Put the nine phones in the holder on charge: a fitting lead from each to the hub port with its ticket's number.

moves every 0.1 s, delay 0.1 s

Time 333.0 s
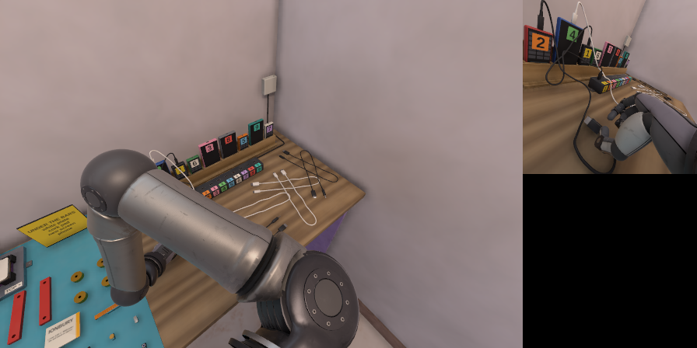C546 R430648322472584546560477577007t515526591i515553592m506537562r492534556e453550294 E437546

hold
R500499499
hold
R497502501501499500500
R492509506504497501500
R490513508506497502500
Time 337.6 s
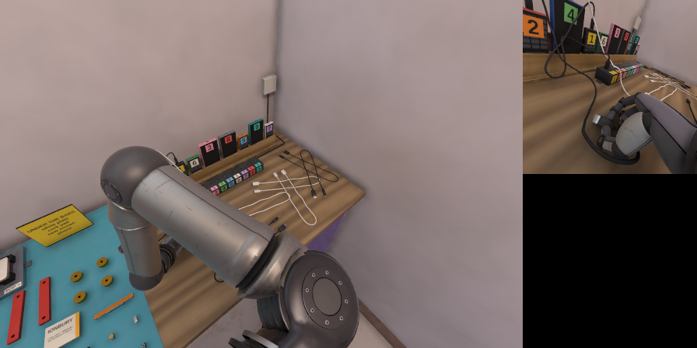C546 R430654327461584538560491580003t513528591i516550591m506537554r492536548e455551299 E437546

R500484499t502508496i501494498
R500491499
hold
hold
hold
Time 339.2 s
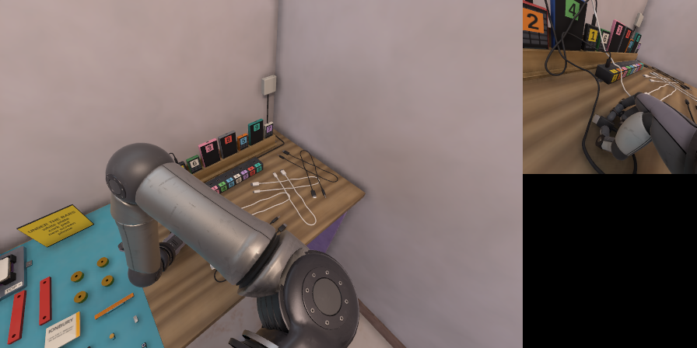C546 R429656327463586535560493580003t514527592i516548590m506538552r492536546e455553301 E437546

R499493500t501509495i501494497
R500484500t500505498i500496499
R501479499i500496498
R501483499
Rt501506497i501494497
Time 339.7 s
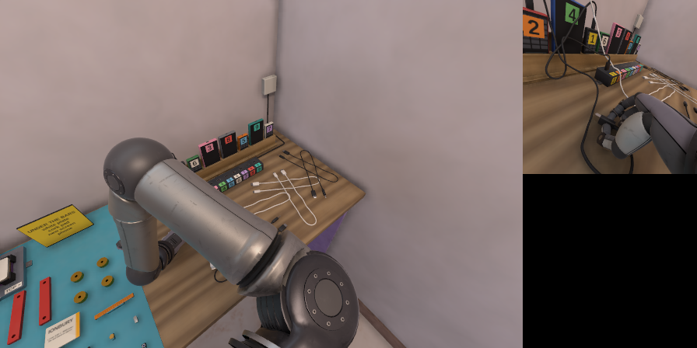C546 R430652327463586535560493580000t514530590i516547590m506538552r492536546e457547301 E437546

hold
hold
R501489503500503503500t500507497
R503479507499507507500t501508497i502493497e514484509
R505474511498516517500e522481516
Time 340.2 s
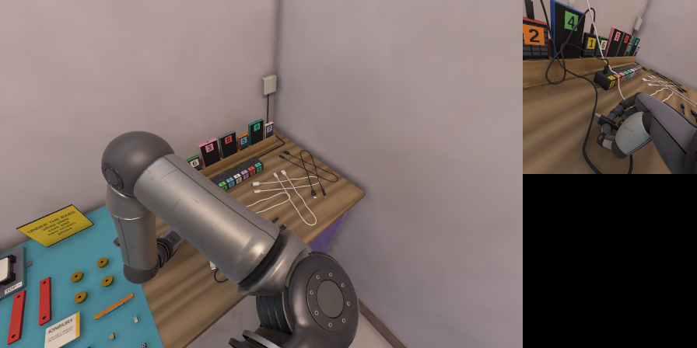C546 R430649328463586535561494579000t514530591i516547591m506538552r492536546e459544302 E437546

R507476514497525527500t501508496i501492496
R507479516497531534500
R507482517497534537500t501509496i500492495
R506484517498535537500t502511494i502490493e524495520
R506486517499536537500t502513493i503488492e522499520
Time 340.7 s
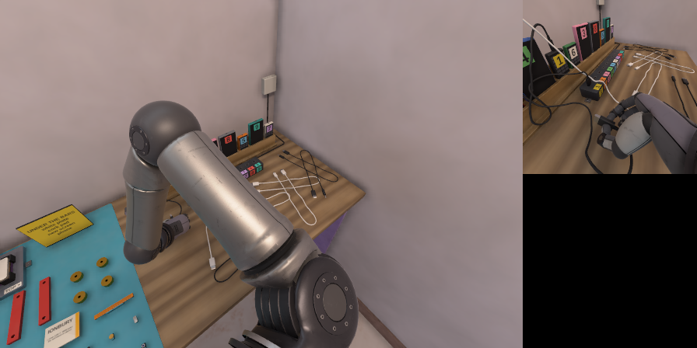C546 R432638336446567551582530548000t514530591i516546591m506538552r492536546e470539310 E437546

R506487517501537536500t502515491i503487491e519502518
R505488517502537536500t502513493i503489493e517503515
R505489517503536536500t501512493i502489493e514504513
R505490517504536536500t501508496i502492496e513505512
R505490517505536536500e511507511
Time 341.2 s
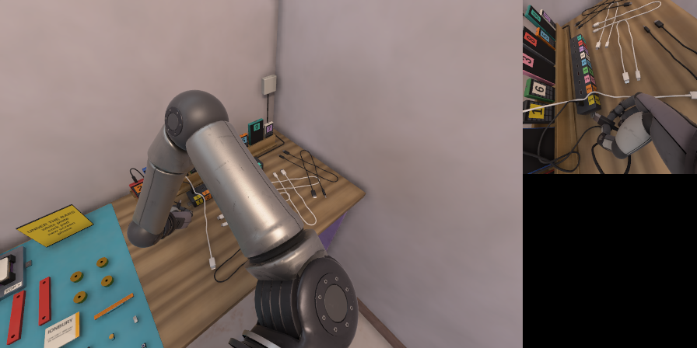C546 R434632345454536581567574505000t514530591i516546591m506538552r492536546e477540317 E437546

R505492517506536536500e509508510
R505492518507536536500e507509509
R504493517508535537500e507509509
R504493517509535537500e506510508
R505494517510534537500e506510508
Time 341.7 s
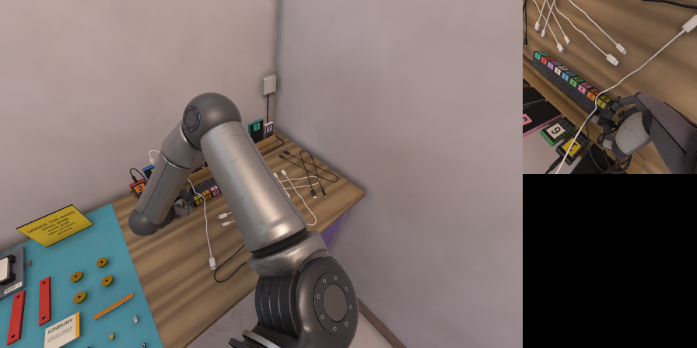C546 R438628353492511599516598490000t514530591i519546591m506538552r492536546e481544321 E437546

R505495516511533538500e505511508
R506496516511533539500
R506497516511532539500
R507497516511531540500
R507498515512529541500e511511509
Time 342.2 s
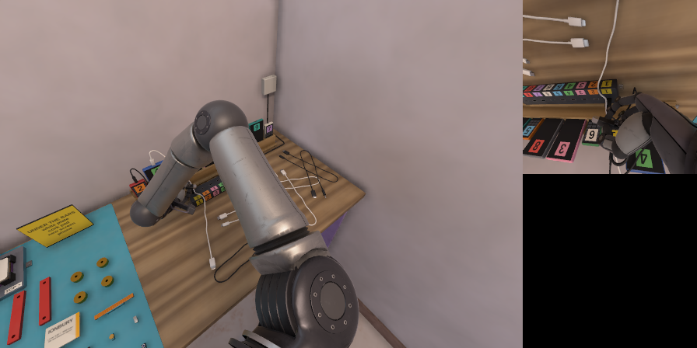C546 R442627361538505592458590512000t514530591i519546591m506538552r492536546e483549324 E437546

R508499514512528542500e513512510
R508502514511527542500e514513510
R508503514510526543500t503509496i499492494e516512510
R508506514509524544500t502510495i498494497e517513510
R508509515509523544500t502511494i500492496e518514510
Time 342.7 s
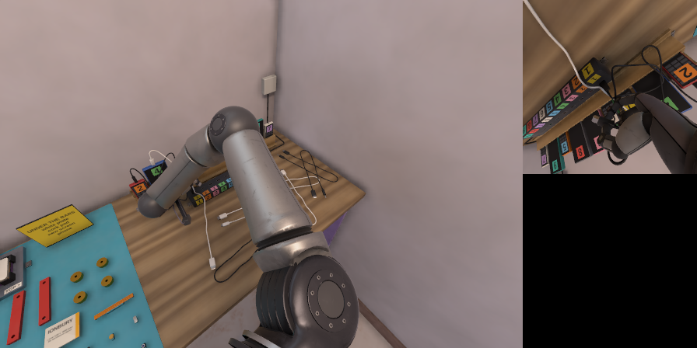C546 R446628367565526572427546550000t514530591i516546591m506538552r492536546e490554328 E437546

R506514516508521543500t502513493i502491495e516517509
R504519516506518539500t502515491i501489493e513519508
R499522515504512526500t503516490i501487491e503518504
R496523513502506513500t503515491i502488492
R495516508t502510494i501492495
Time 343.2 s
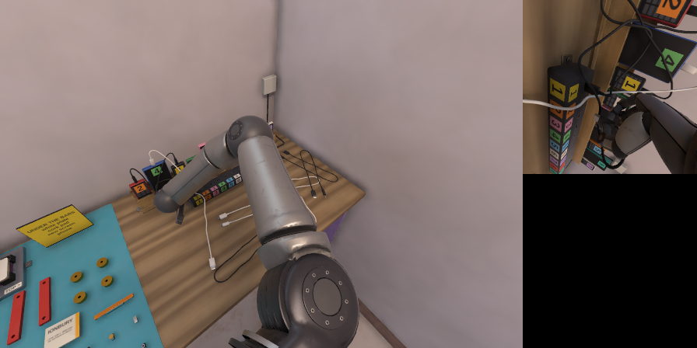C546 R447636374560555558431500573000t515530591i516546591m506538552r492536546e492561331 E437546

R497508503i502493496
hold
Rt501510495i501492496
hold
hold
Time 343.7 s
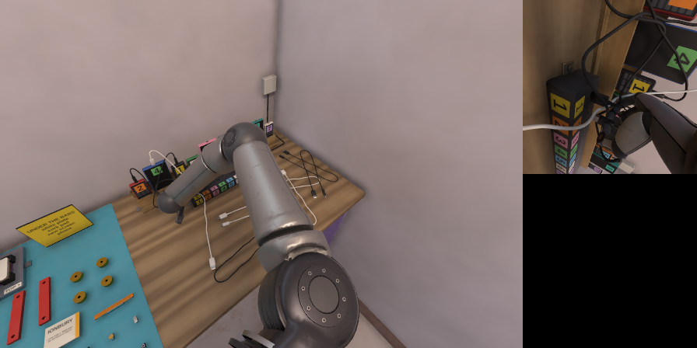C546 R446640376560556557432498573000t514530591i516547591m506538552r492536546e491563331 E437546

hold
hold
hold
R500501499500500499500t502511494i502491495
R499504498501500498500
R498505497501500497500t502512493
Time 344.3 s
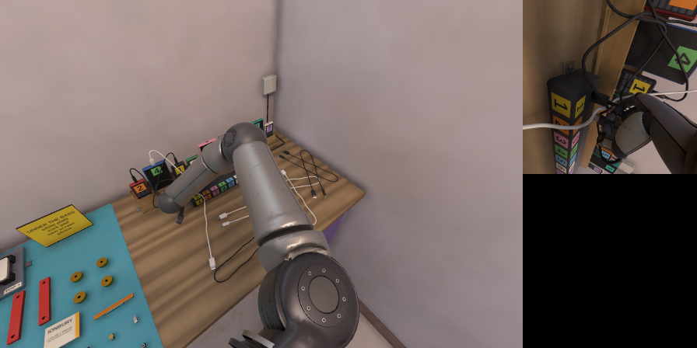C546 R446640376560555558432499573000t515531591i517547592m506538552r492536546e490563331 E437546

R499504497501500497500
hold
R500500498
hold
hold
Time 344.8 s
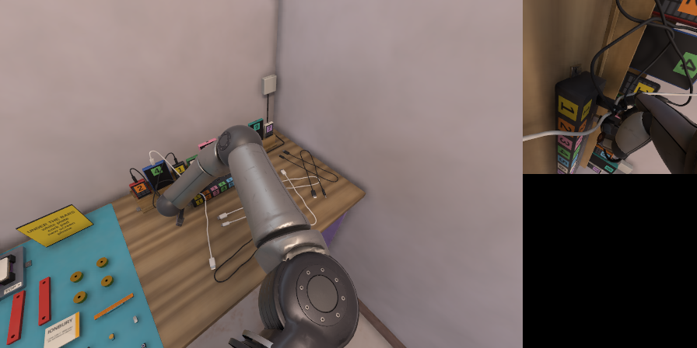C546 R446642375562553558432500573000t514531591i518547592m506538552r492536546e489564330 E437546

hold
hold
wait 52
R500499499504502502500
R500499499508505504500
R500499499509506505500
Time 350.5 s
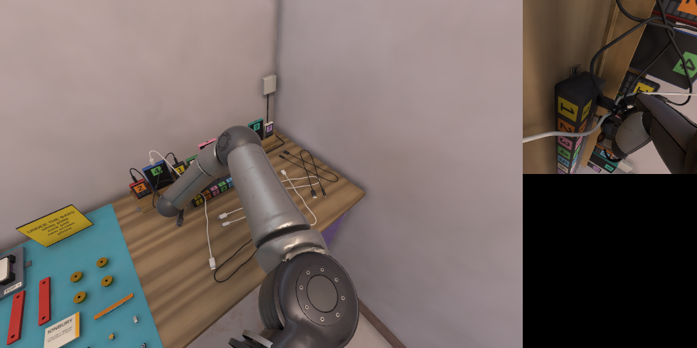C546 R446642375562552558433496575000t514531591i518547592m506538552r492536546e487565330 E437546

R500499499509505505500
hold
hold
hold
hold
hold
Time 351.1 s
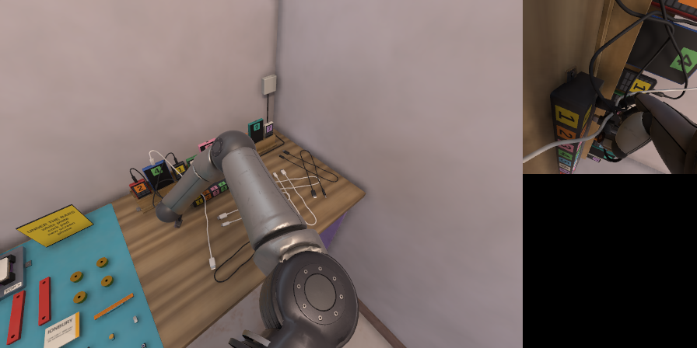C546 R446642375562550560437487577000t514531591i518547592m506538552r492536546e485566329 E437546

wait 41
R500500499
R500501499
R500502499500501501500
R500503499
R500503499500500501500
R500504499500500502500
